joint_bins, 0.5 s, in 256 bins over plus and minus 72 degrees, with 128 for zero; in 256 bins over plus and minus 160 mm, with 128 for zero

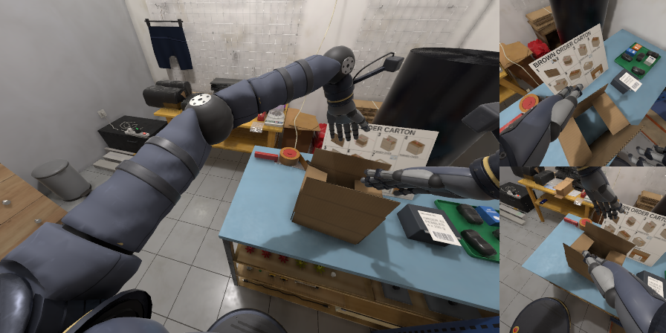R joints 72 62 -41 130 99 -94 71, 377 -173 1111, -36 38 -85, 93 11 -34, 27, tips 55 104 75, 26 141 101, 4 151 105, -17 145 97, -40 122 85. L joints 100 -3 -82 47 103 -79 45, 585 -137 1113, -51 -29 -81, -85 32 42, 31, tips 55 -104 74, 27 -143 97, 4 -155 100, -17 -145 98, -40 -122 86. Torso joints 681. Base. Head 17 43. Camera 129 24 1398, 70 22 -68, 30 -96 0

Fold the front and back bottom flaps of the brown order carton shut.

124 130 128 141 122 132 115 72 128 128 128 128 128 128 128 128 128 128 128 128 128 128 128 126 127 127 133 123 132 111 81 128 128 128 128 128 128 128 128 128 128 128 128 128 128 128 128 128 128 128 128 128
